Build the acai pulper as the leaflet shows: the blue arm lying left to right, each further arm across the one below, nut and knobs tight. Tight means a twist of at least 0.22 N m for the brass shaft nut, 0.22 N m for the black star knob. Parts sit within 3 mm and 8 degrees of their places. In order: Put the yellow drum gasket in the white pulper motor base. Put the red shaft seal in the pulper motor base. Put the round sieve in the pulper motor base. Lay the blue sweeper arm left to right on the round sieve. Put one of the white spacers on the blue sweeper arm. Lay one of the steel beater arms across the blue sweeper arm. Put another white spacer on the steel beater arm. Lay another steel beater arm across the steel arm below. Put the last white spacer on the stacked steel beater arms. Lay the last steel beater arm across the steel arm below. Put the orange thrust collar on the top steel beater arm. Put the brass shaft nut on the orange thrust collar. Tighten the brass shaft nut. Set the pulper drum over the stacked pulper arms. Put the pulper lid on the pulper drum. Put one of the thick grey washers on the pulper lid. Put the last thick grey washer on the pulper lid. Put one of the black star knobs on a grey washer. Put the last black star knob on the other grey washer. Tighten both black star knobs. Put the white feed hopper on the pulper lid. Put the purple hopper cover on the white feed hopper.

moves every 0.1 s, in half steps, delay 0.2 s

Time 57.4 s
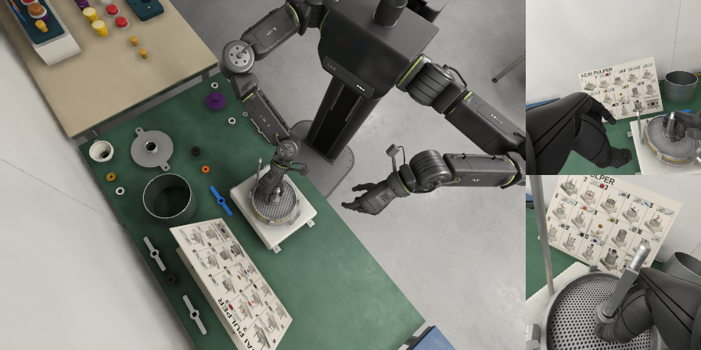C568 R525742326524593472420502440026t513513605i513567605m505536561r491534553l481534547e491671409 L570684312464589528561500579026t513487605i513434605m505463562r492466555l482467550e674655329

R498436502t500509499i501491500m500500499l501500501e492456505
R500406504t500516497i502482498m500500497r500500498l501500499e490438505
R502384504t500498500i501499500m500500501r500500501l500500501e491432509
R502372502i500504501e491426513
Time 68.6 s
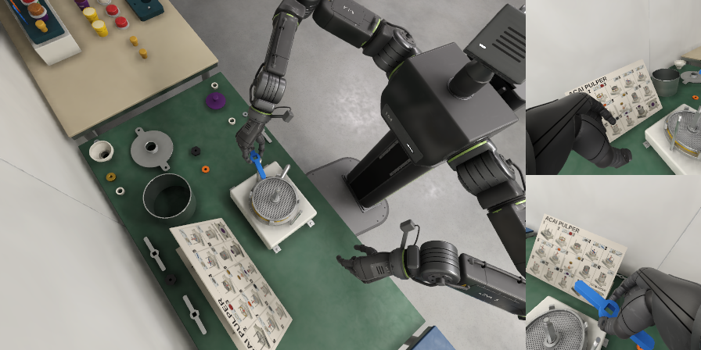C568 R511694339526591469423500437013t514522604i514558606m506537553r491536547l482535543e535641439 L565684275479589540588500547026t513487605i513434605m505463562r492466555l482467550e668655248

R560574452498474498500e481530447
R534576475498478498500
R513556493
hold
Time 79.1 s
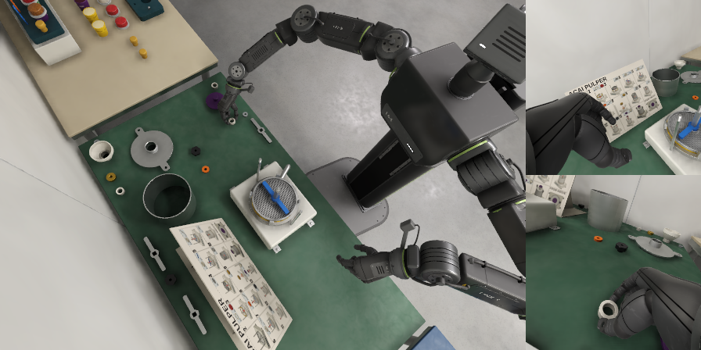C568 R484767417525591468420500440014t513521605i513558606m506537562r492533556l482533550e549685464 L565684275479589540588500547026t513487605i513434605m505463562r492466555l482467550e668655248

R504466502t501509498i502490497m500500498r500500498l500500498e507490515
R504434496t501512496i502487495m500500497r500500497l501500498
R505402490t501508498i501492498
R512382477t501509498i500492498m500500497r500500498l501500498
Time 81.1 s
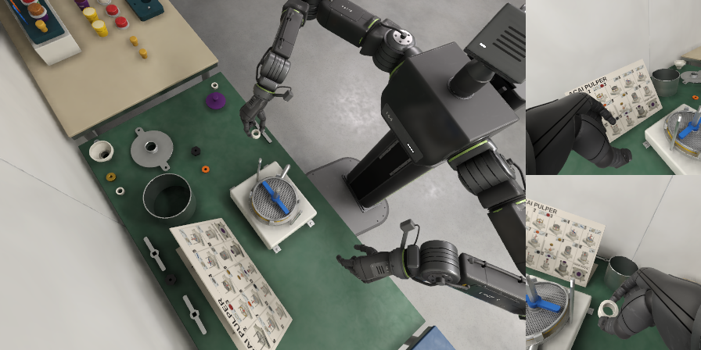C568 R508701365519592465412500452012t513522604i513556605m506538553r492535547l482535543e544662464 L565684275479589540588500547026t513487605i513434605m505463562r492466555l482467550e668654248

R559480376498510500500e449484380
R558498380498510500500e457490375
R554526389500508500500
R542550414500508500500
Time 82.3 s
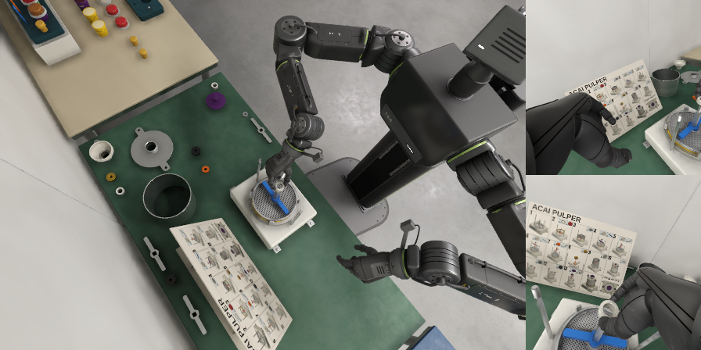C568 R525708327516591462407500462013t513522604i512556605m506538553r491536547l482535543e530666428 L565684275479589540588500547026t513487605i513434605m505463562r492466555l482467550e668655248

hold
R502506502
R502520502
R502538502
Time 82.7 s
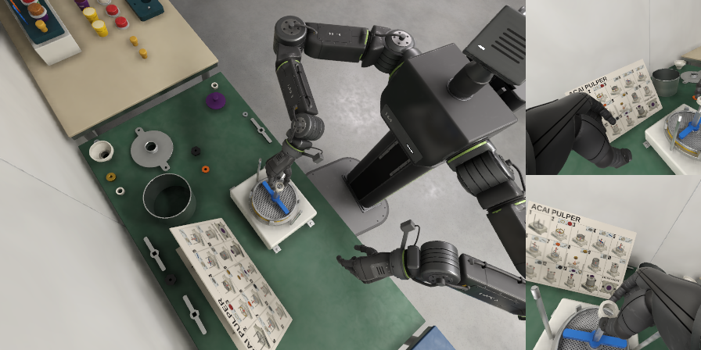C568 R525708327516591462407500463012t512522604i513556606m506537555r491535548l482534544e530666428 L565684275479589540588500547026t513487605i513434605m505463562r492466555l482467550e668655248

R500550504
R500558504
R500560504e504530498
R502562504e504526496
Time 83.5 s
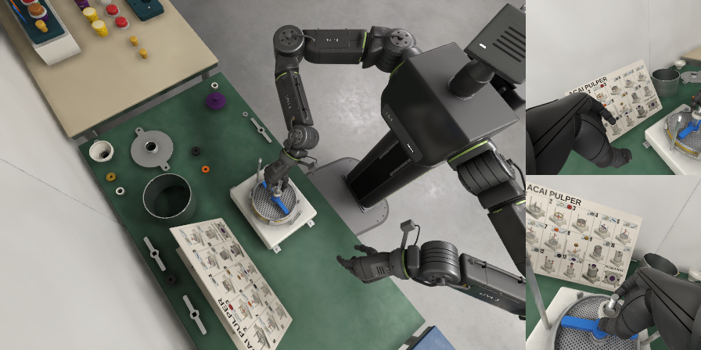C568 R525724327516591462407501463013t512522604i513556606m506537555r491535549l482534544e531674427 L565684275478589540588500547026t513487605i513434605m505463562r492466555l482467550e668655248

R502538502
R502526502t502506499m500500501r500500501l500500501
hold
hold
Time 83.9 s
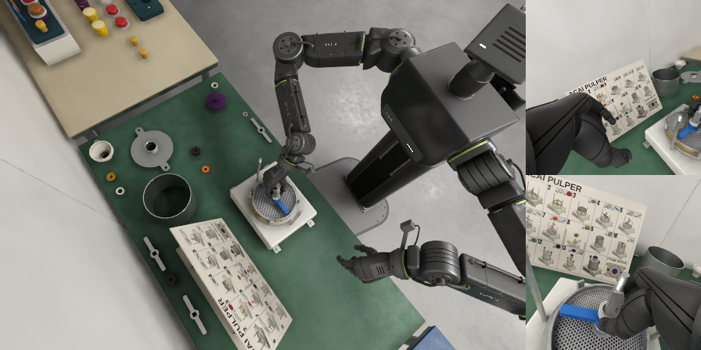C568 R525734327516591462407501463013t512521604i513556606m506537555r491535549l482534544e532680426 L565684275479589540588500547026t513487605i513434605m505463562r492466555l482467550e668655248

hold
Rt500505499i500496499
Rt500502500i500499500
Rt500499500i500501500
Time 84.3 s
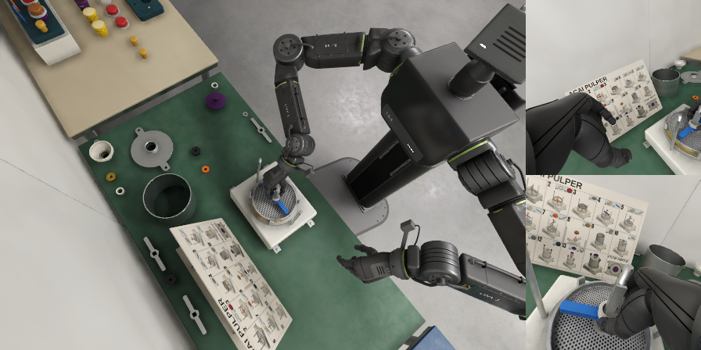C568 R525735327515591462407500463013t513521604i513556606m506537555r491535550l482534545e532680426 L565684275478589540588500547026t513487605i513434605m505463562r492466555l482467550e668655248

Rt500499500i500501500
Rt500498500i500502500
Rt500497500i500503500
Rt500494500i500506500m500500501r500500501l500500501
Rt500496500m500499504l500499502
Rm500500505r500500503l501498502
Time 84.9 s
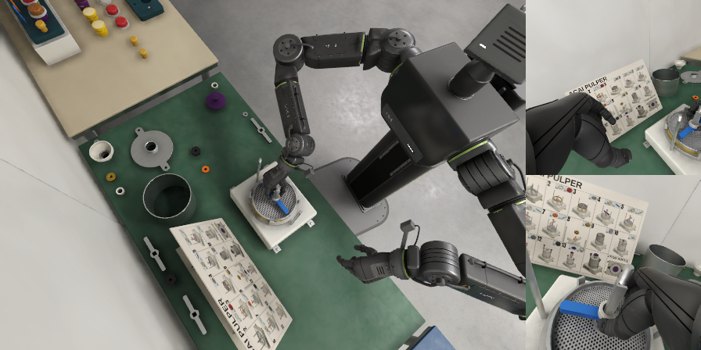C568 R525735327515591462407501463017t513518605i513559606m506537556r491535550l482534545e532680426 L565684275479589540588500547026t513487605i513434605m505463562r492466555l482467550e668655248

Rm500500505l501499503
hold
Rr500500502
R502496502l500500501
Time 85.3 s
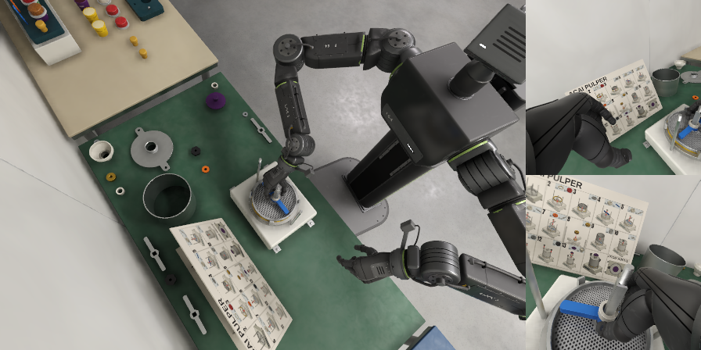C568 R525735327515591462407500463023t513515605i513563606m506537561r491535553l482532548e532680426 L565684275479589540588500547026t513487605i513434605m505463562r492466555l482467550e668655248

R502476502l500500501
R500452502l500500501
R500418502m499500501r500499501e490450505
R500394502
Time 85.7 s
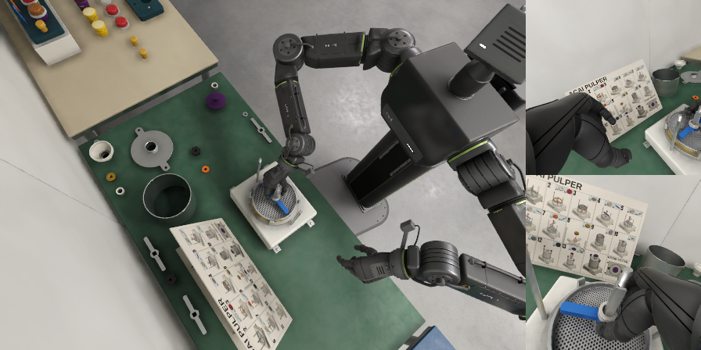C568 R525733327515591462407501463023t513515605i513564606m506537562r491535554l482532549e532680426 L565684275479589540588500547026t513487605i513434605m505463562r492466555l482467550e668655248

R500376504
R501370510r500499501
R499374528500496500500e499430532
R495390553500492500500
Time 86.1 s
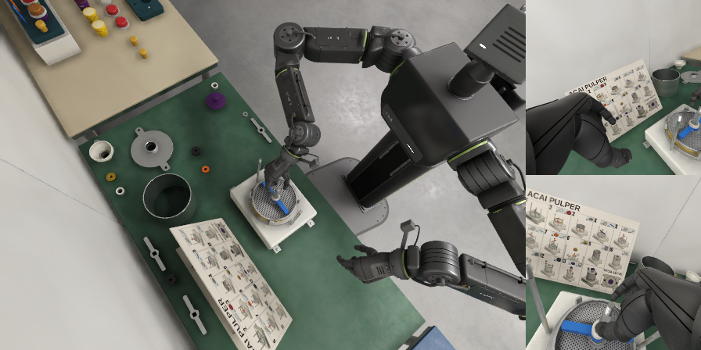C568 R525713327515591462407500463023t513515605i513564606m505537563r492534555l482532550e530668428 L565684275479589540588500547026t513487605i513434605m505463562r492466555l482467550e668655248

R490428587500480500500
R484466612500470500500
R481504626500464500500
R482526630500460498500
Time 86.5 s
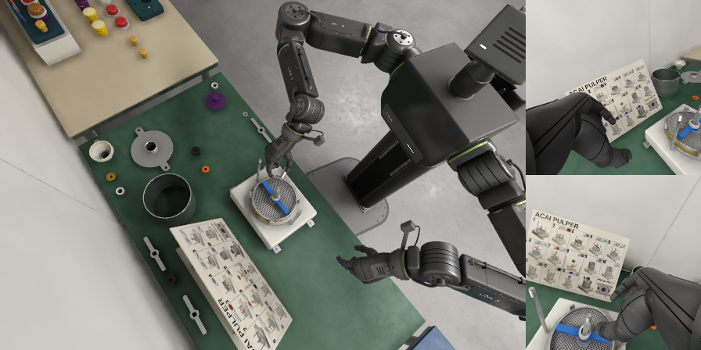C568 R524699336517591463410500457023t513515605i513564606m505537563r492533556l482532550e531661436 L565684275478589540588500547026t513487605i513434605m505463562r492466555l482467550e668655248

R483544628500460498500
R483556622500458498500
R482568616500460500500
R484578610500460500500
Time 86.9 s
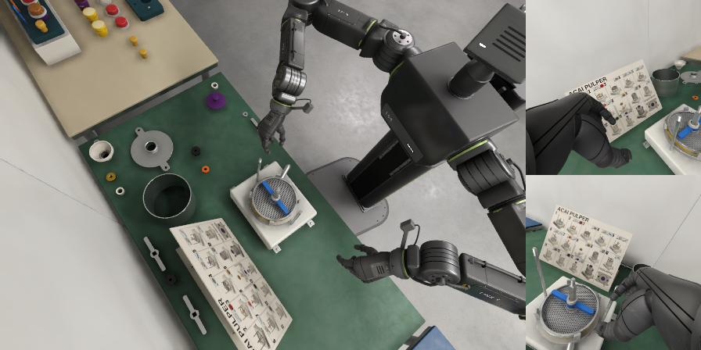C568 R521705360527591469424500435023t513515605i513564606m505537563r492533556l482532550e544664463 L565684275478589540588500547026t513487605i513434605m505463562r492466555l482467550e668655248

R485586602500460500500
R487594596500460500500
R488598591500460500500
R490600589500460500500e511516509
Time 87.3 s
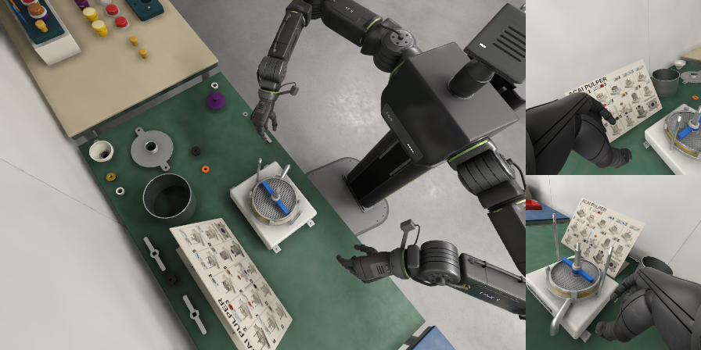C568 R518719378533591476441500419023t513515605i513564606m505537563r492533556l482532550e552667473 L565684275478589540588500547026t513487605i513434605m505463562r492466555l482467550e668655248

R490600587500458500500
R490600585500458502500
R489600583500460502500
R491600577500462502500
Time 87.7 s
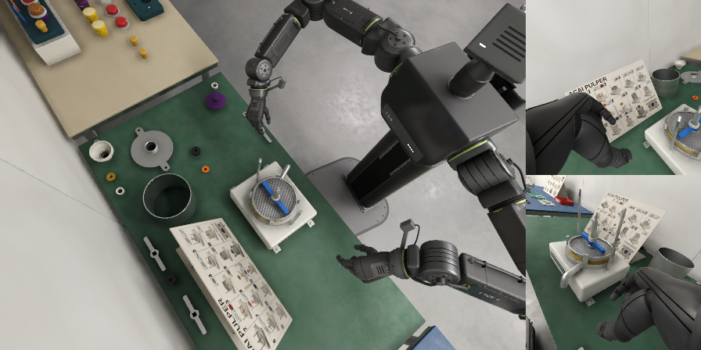C568 R516734392538591483459500409023t513515605i513564606m505537563r492533556l482532550e554670474 L565684275479589540588500547026t513487605i513434605m505463562r492466555l482467550e668655248

R494590563500466502500
R496576545500472502500
R500548526500482502500
R501524512
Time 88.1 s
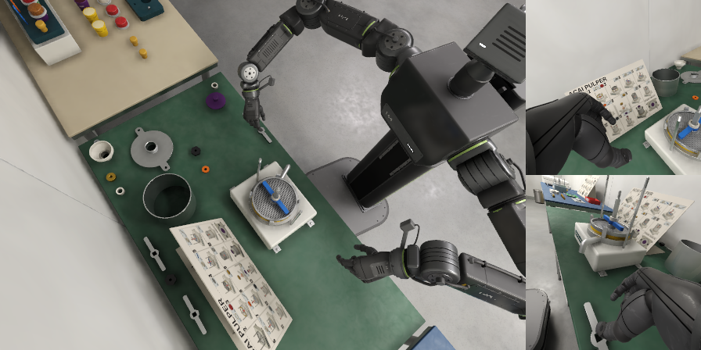C568 R514752405540591492481499402023t513515605i513564606m505537563r492533556l482532550e551677470 L565684275479589540588500547026t513487605i513434605m505463562r492466555l482467550e668655248

R502506504502496500500
hold
hold
hold
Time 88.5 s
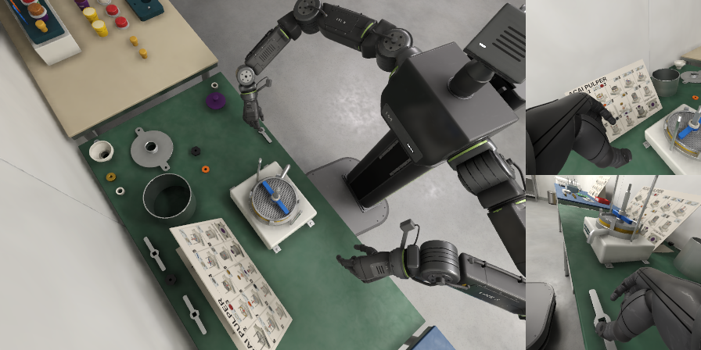C568 R514755407541591494486500401023t513515605i513564606m505537563r492533556l482532550e550679468 L565684275479589540588500547026t513487605i513434605m505463562r492466555l482467550e668655248

R502510500
R502520498
R502532498
R502536498
R502538500
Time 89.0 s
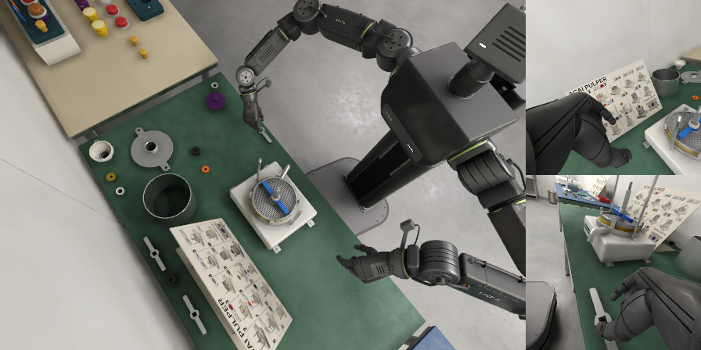C568 R514757407541591494486500401023t513515605i513564606m505537563r492533556l482532550e550680468 L565684275479589540588500547026t513487605i513434605m505463562r492466555l482467550e668655248

R502536500
R502530500
R502524500
hold
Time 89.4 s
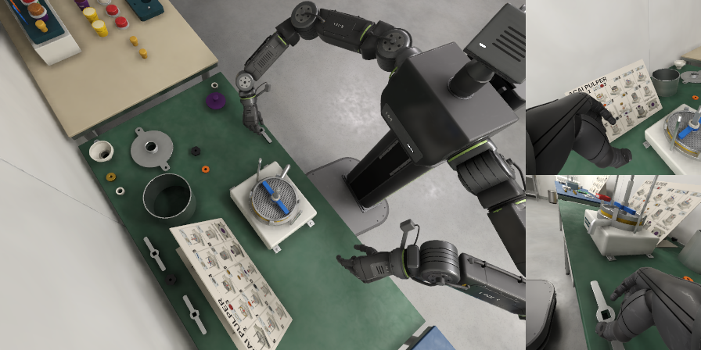C568 R514764407541591494486500401023t513515605i513564606m505537563r492533556l482532550e549684465 L565684275479589540588500547026t513487605i513434605m505463562r492466555l482467550e668655248

hold
hold
hold
Rt500505500i500494500
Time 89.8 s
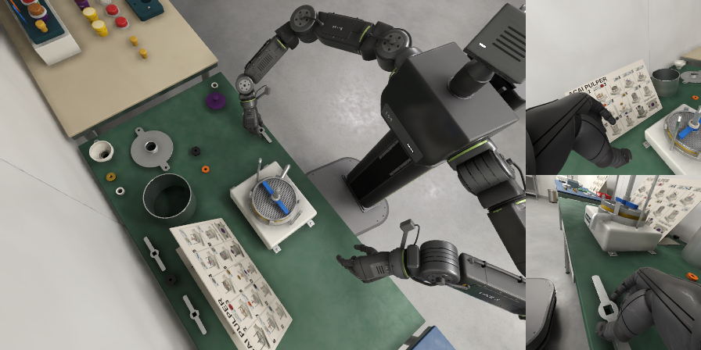C568 R514767406541591494486500401023t513515605i513564606m505537563r492533556l482532550e549685464 L565684275479589540588500547026t513487605i513434605m505463562r492466555l482467550e668655248

hold
Rt500505500i500493500
Rt500505500i500493500
Rt500499500i500493500
Rt500501499i500497499
Rt500509498i501491497m500500499r500500499
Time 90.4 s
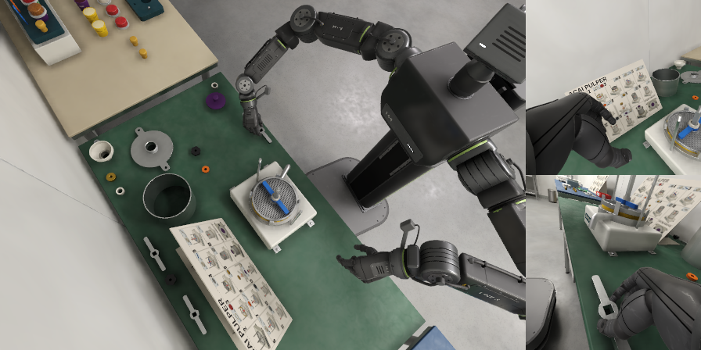C568 R514767406541591494486500401015t513519605i513557606m505537563r492533556l482532550e549685464 L565684275479589540588500547026t513487605i513434605m505463562r492466555l482467550e668655248

Rt501517496i502486495m500500497r500500497l501500498
Rt501515497i502488496
Rt501509498i501493498
Rt500509498m500500497r500500498l501500498
Rr500500498
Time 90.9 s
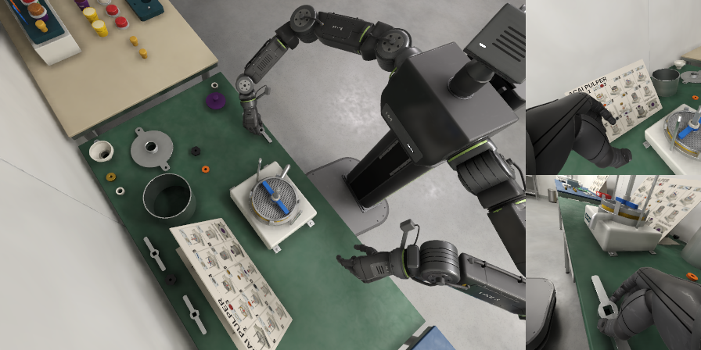C568 R514767407541591494486500401013t513520604i513555605m505537560r492533553l483533548e549685464 L565684275479589540588500547026t513487605i513434605m505463562r492466555l482467550e668655248

Rr500500498l500500498
Ri501492498m500500497r500500498l500500498
R502486500
R502464500e499474510
R502432496t501508498m500501498r500501498l500501499
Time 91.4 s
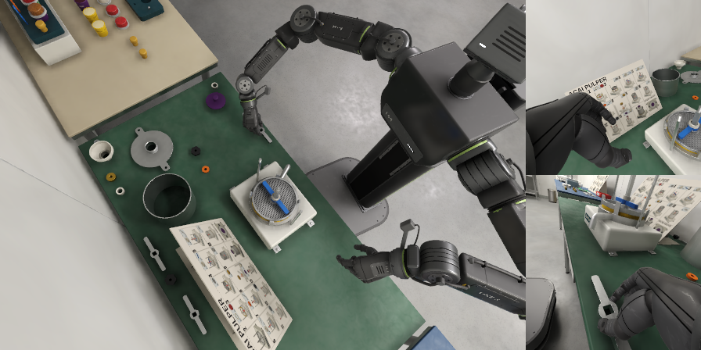C568 R514767406541591494486500401014t513520604i513556605m505537556r492533551l482533545e549685464 L565684275479589540588500547026t513487605i513434605m505463562r492466555l482467550e668655248

R503402488
R506382473500502500500t502510498i501490497
R506376455500504500500t502512497i501488496m500500499r500501499l500501499
R509384441500514500500t502514497i502486496
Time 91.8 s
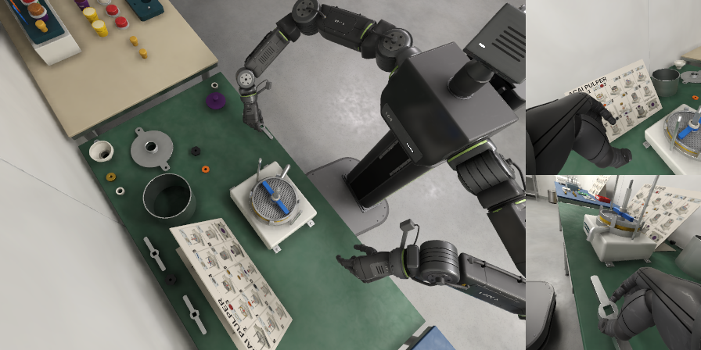C568 R514752404540591494485500401014t512520604i513556605m505538554r492534549l482534544e550677468 L565684275479589540588500547026t513487605i513434605m505463562r492466555l482467550e668655248

R512400431500528500500t502516496i502485496r500501499
R513414423498540498500t502518495i503484495l500501499
R515424418498546498500t502518495i503482494
R514426414498548500500r499501499
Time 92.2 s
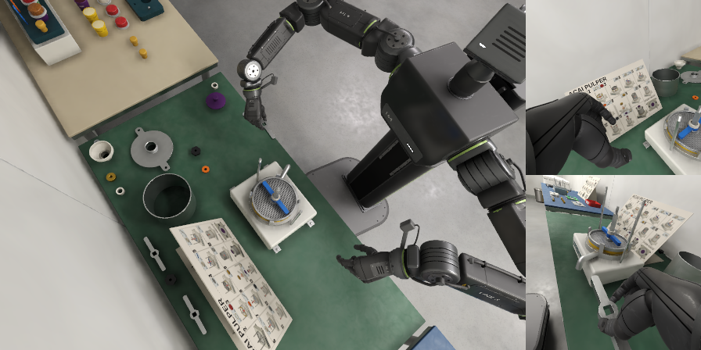C568 R516736395539592491475501403013t513520604i513555605m505538553r492535548l482534543e551672471 L565684275479589540588500547026t513487605i513434605m505463562r492466555l482467550e668655248

R516428414498548500500e489472493
R516428412498548500500e482476484
R516428412498550500500e476474476
R516428412498550500500
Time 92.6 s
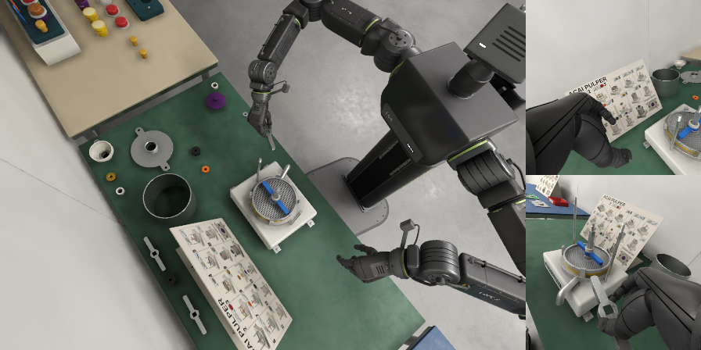C568 R518724380535592480450501414013t513521604i513555606m505538553r491536547l482535543e551669471 L565684275479589540588500547026t513487605i513434605m505463562r492466555l482467550e668655248

R516428414498550500500
R516428412498550500500
R516428412498550500500
R514430412498550500500
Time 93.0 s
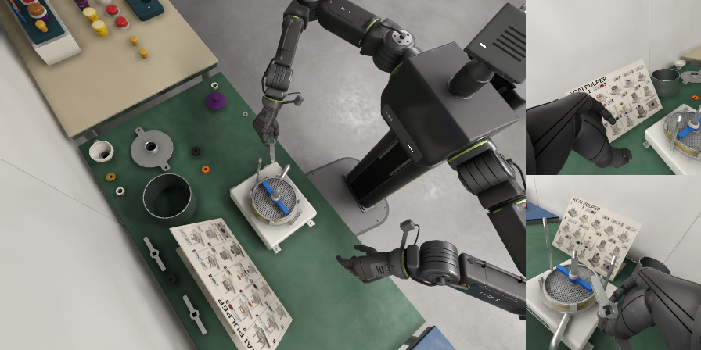C568 R520711363527592470425501434013t513521604i513555606m505538553r491536547l482535543e545664464 L565684275479589540588500547026t513487605i513434605m505463562r492466555l482467550e668654248

R514428412498550500500
R516430412498550500500
R516430412498548502500e455456380
R518444408500548502500e462440371
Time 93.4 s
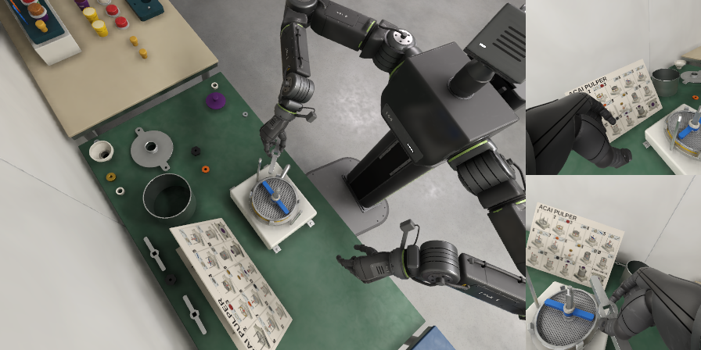C568 R522699347517591463409501459013t513521604i513555606m505538553r491536547l482535543e536660449 L565684275479589540588500547026t513487605i513434605m505463562r492466555l482467550e668654248

R520466406500548500500e474430362
R519504416500548500500e487432361
R515548440500550502500e497444378
R509578467500546502500e505460395
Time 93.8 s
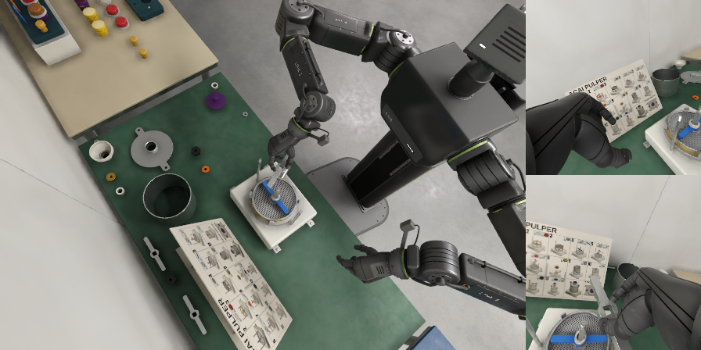C568 R525692333508591460402501482013t513521604i513555606m505538553r491536547l482535543e531652433 L565684275479589540588500547026t513487605i513434605m505463562r492466555l482467550e668655248

R505586490498542502500e508472413
R502570502498532500500e508482437
hold
R500514504500508500500
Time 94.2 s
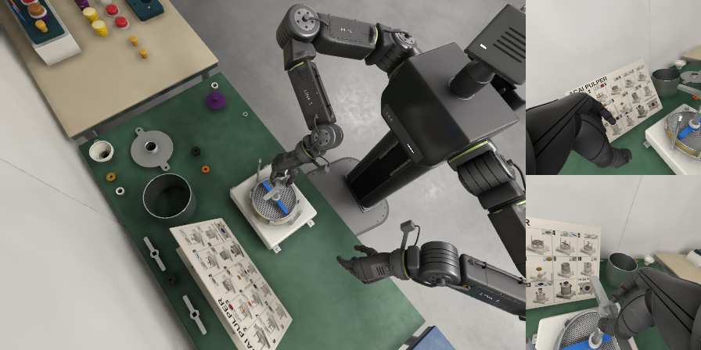C568 R526706326496591460401500511013t513521604i513555606m505538553r491536547l482535543e532644411 L565684275479589540588500547026t513487605i513434605m505463562r492466555l482467550e668654248

hold
hold
R502498504
R502500504t503518495
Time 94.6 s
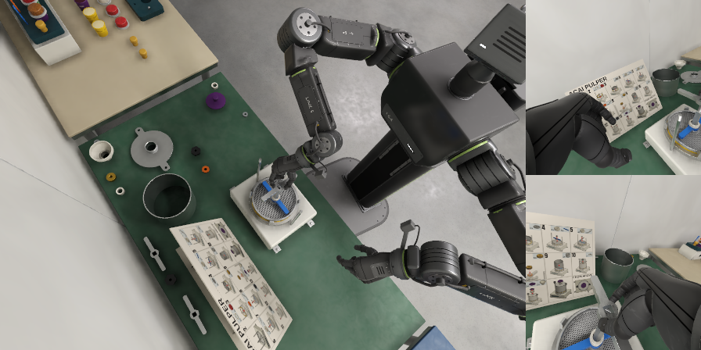C568 R525708326494591460401500514013t513521604i513555606m505538553r491536547l482535543e532643409 L565684275479589540588500547026t513487605i513434605m505463562r492466555l482467550e668654248

R503510506500504500500e501500492
R503520508500506500500e503498486
R503534506500506500500e504498478
R502542504e502508478
R500550504e498518482
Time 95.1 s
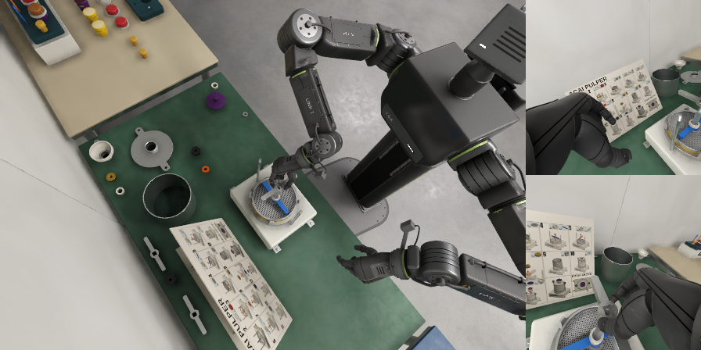C568 R526711327493591460401500517013t514521604i513555606m505538553r491536547l482535543e532643407 L565684275479589540588500547026t513487605i513434605m505463562r492466555l482467550e668655248

R500554504
R502558504
R502558504
R502554504
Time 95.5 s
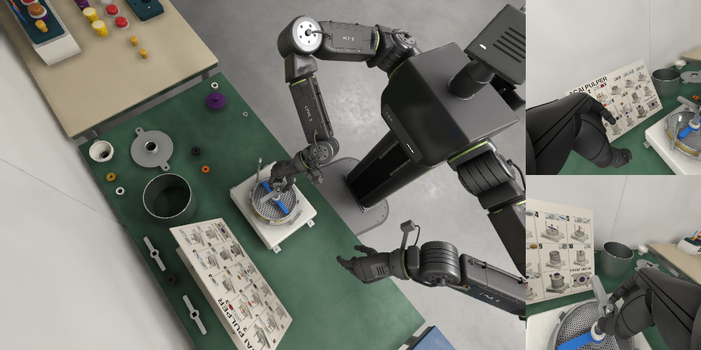C568 R526720327493591460402500518013t514521604i513555606m505538553r491536547l482535543e532647404 L565684275478589540588500547026t513487605i513434605m505463562r492466555l482467550e668655248

R502546504
R502538502e499524488
R502528502e501516488
R502516504
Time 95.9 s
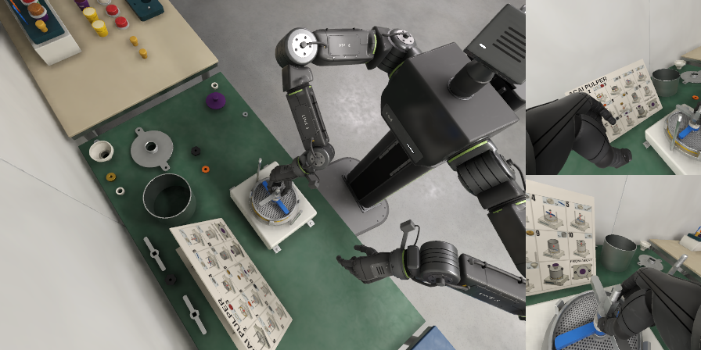C568 R526729327493592460402500517013t514521604i513555606m505538553r491536547l482535543e531653403 L565684275479589540588500547026t513487605i513434605m505463562r492466555l482467550e668655248

hold
hold
R500500502
hold
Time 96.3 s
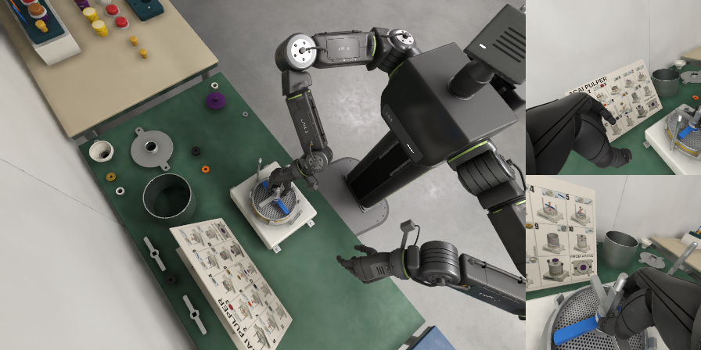C568 R526732327493591460402500517013t514521604i513555606m505538553r491536547l482535543e531654402 L565684275479589540588500547026t513487605i513434605m505463562r492466555l482467550e668655248

hold
Rt501509498i501491498
Rt499500500i500499500
Rt500499500i500501500
Rt500498500i500501500
Rt500498500i500502500
Rt500498500i500503500
Rt500495500i500507500m500499503r500500502l500499503
Rt500497500i500505500m500499506r500499503
Rm500499506r501497504l501498505
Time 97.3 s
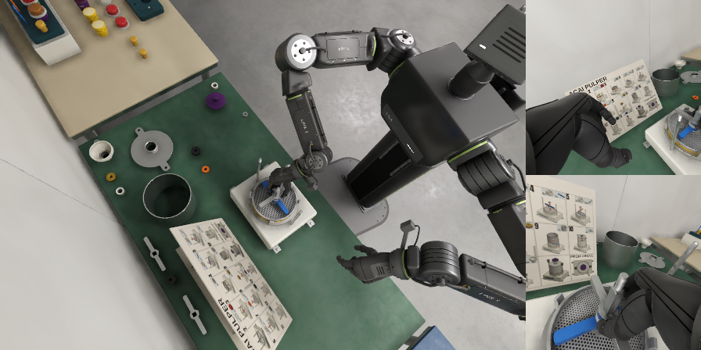C568 R526732327493591460402500517020t513516604i513560606m505537554r491536547l482535543e531654402 L565684275479589540588500547026t513487605i513434605m505463562r492466555l482467550e668655248

Rt499500500m500500505r500499505l500500503
Rm500500504
Ri499500499r500500503l500500501
R502486502r500500502l500500501
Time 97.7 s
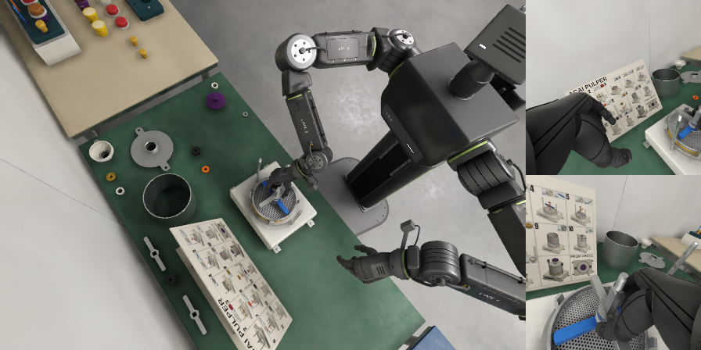C568 R526732327493591460402500517023t513515604i513563606m505536561r491534553l481534548e531654402 L565684275479589540588500547026t513487605i513434605m505463562r492466555l482467550e668655248

R502464502
R500432502r500500501l501500501
R500400504r500500501e508432521
R499378506e520400520
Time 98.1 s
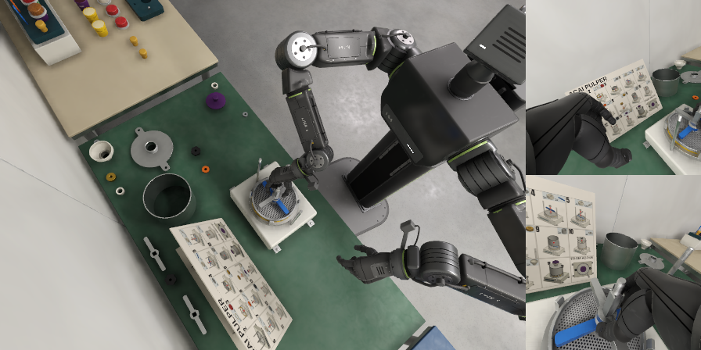C568 R526729327493591460402500517023t512515604i512563605m505536562r491534555l481534548e531653402 L565684275479589540588500547026t513487605i513434605m505463562r492466555l482467550e668655248

R497366510l500499501e527390528
R489372529500502500500e525406552
R475390558e519432583
R462422590500506500500e512462607
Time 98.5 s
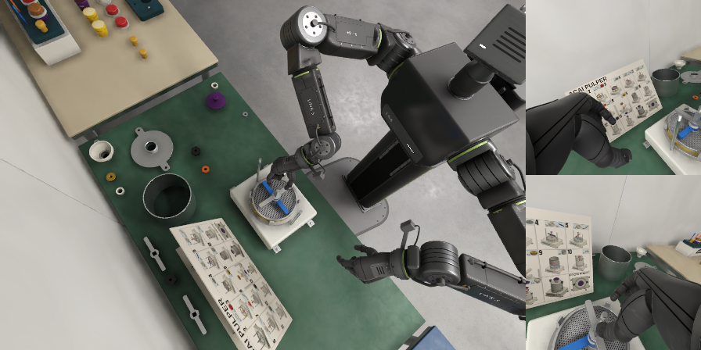C568 R525709328493591460402500518023t512515604i512563605m505536562r492534555l482533549e534639406 L565684275479589540588500547026t513487605i513434605m505463562r492466555l482467550e668655248

R452462613500508500500e509488620
R447494625500512500500e509510622
R443512630500512500500e513522621
R443520630502514500500e517534621
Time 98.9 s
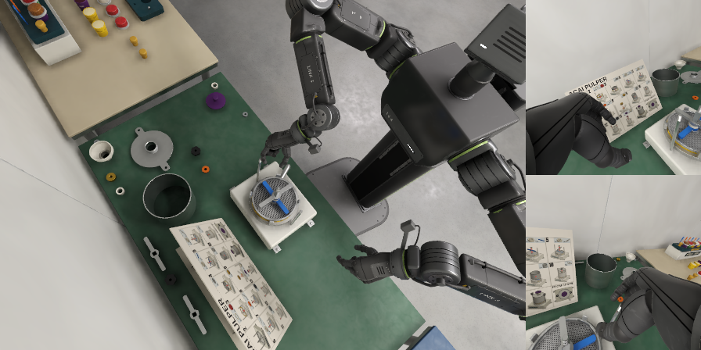C568 R517697345491591460402500522023t512515604i512563605m505536562r492534555l482533550e537631428 L565684275479589540588500547026t513487605i513434605m505463562r492466555l482467550e668655248

R445522629502514500500e523546620
R445524629502514500500e531552618
R445522629500514500500e540550613
R445526627500512500500e546560608
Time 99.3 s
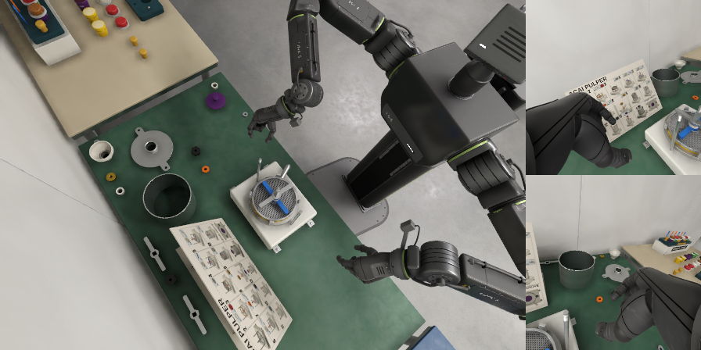C568 R507700367488591461404500529023t512515604i512563605m505536562r492534555l482533550e540638450 L565684275478589540588500547026t513487605i513434605m505463562r492466555l482467550e668655248

R447530625500512500500e549574600
R449538623502514500500e550580590
R449546623502514500500e551576574
R450554619502514500500e550564562
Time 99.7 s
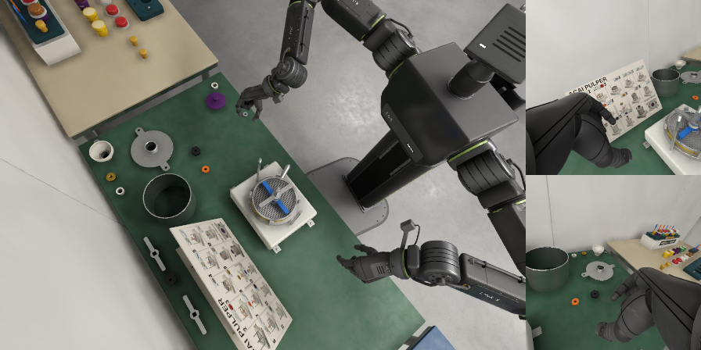C568 R499704386486591461406501535023t512515604i512563605m505536562r492534555l482533550e547646464 L565684275478589540588500547026t513487605i513434605m505463562r492466555l482467550e668655248

R450562617500514502500e547554550
R452568613500514502500
R454572611500514502500
R454574609500514500500
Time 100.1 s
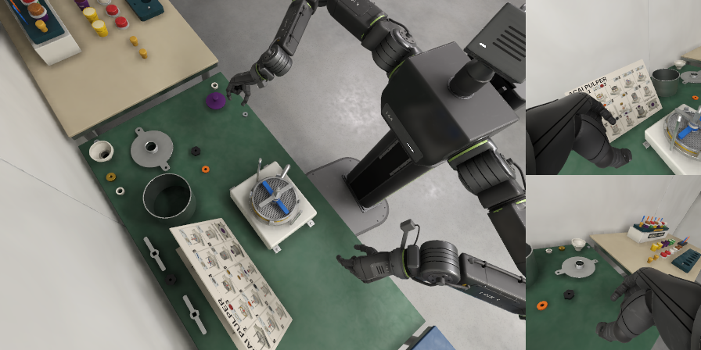C568 R488715408483591463410501543023t512515604i512563605m505536562r492534556l482533550e557659477 L565684275479589540588500547026t513487605i513434605m505463562r492466555l482467550e668654248

R454574609500514500500
R454574609500512500500
R456574608502512502500
R456574608502514502500
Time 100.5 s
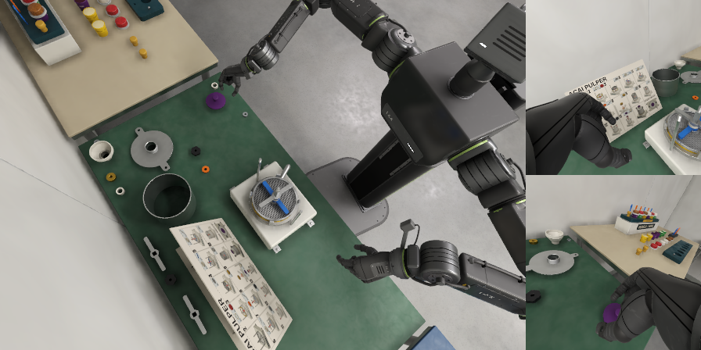C568 R481727425481591464413501549023t512515604i512563605m505536562r492534556l482533550e561662480 L565684275479589540588500547026t513487605i513434605m505463562r492466555l482467550e668654248

R453574607500514502500
R453574605500514502500
R455576602500512502500
R460574590500512502500
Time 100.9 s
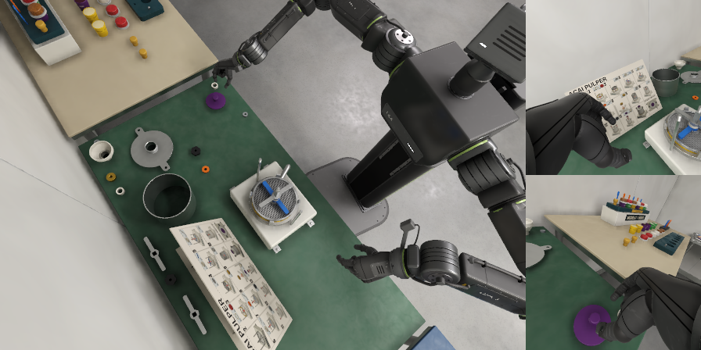C568 R472742446478591466417501556023t512515604i512563605m505536562r492534556l482533550e559665479 L565684275479589540588500547026t513487605i513434605m505463562r492466555l482467550e668654248

R468570569500510500500
R480552544500508500500
R490530521
hold
